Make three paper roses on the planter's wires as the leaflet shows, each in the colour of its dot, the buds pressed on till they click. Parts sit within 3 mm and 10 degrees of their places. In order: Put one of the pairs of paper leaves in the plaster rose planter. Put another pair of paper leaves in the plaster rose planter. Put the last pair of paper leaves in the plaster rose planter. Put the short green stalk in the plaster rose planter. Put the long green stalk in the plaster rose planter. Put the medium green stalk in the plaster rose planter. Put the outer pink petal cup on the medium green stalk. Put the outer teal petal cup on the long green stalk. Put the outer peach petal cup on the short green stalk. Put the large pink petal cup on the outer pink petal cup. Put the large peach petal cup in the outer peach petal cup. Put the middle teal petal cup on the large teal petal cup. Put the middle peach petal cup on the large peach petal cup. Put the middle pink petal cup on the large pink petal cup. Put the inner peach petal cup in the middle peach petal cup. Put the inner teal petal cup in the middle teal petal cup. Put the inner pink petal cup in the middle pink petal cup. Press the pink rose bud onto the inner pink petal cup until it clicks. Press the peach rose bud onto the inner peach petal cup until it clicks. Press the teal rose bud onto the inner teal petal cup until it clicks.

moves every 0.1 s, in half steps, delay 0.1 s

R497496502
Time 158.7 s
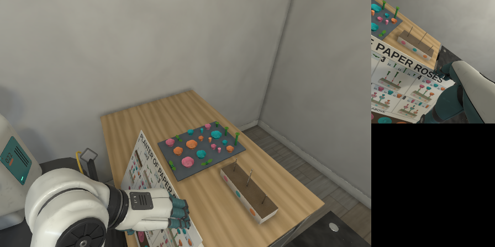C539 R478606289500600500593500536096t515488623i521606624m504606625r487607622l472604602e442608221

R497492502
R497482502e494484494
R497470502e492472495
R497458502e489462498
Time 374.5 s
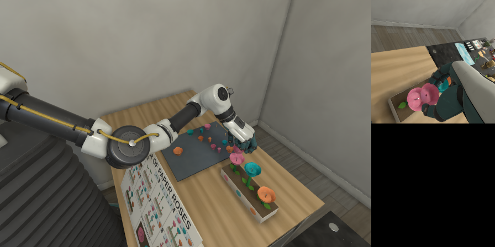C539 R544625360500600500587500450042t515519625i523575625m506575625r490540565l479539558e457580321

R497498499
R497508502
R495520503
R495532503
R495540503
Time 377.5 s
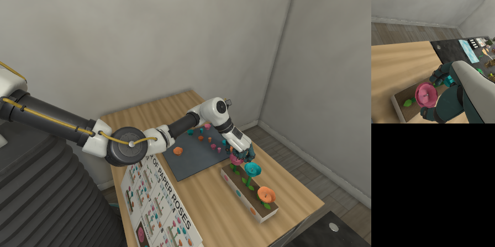C539 R543637360500600500587500450055t515512625i523582625m506582625r490540566l478539559e454585326

R479468530495524503500
R460476553496532505500
R443484571497536507500
R433492580495536508500
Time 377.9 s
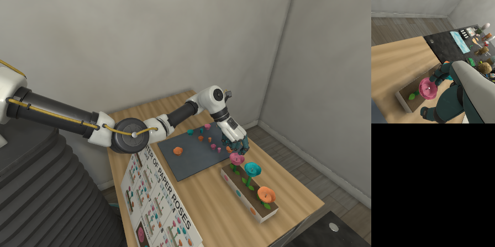C539 R538632368497600499576501435055t515512625i523582625m506582625r490540566l478539559e453584336

R425498583495534508500
R418504583495532503500
R415508575494528502500
R411514568493524500500
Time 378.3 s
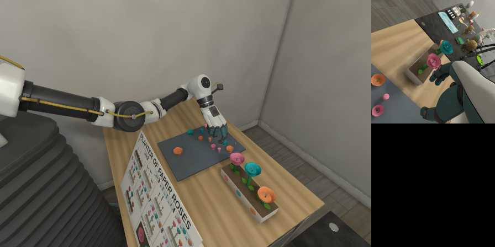C539 R522633386493600496558501418055t515512625i523582625m506582625r490540566l478539559e447582356

R406520562492522498500
R403530552492518495500
R401538541493516493500
R399550524496512490500
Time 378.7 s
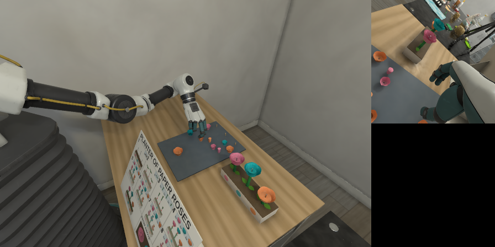C539 R503638398494599492545495411055t515512625i523582625m506582625r490540566l478539559e437583369

R405554508501510490500
R419560487506510494500
R436558474512510497500
R461546475513508499500
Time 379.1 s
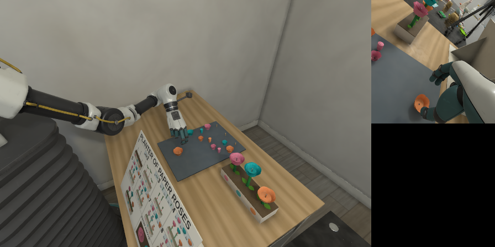C539 R485651399500600493537494407055t515512625i523582625m506582625r490540566l478539559e424593366

R478534483512504500500
R491520494
R496514498
hold
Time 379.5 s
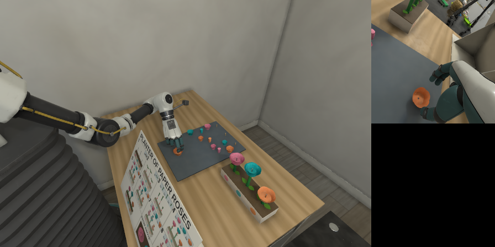C539 R481658396500600500535500406055t515512625i523582625m506582625r490540566l478539559e421599359

hold
hold
hold
R499508498
R499522498
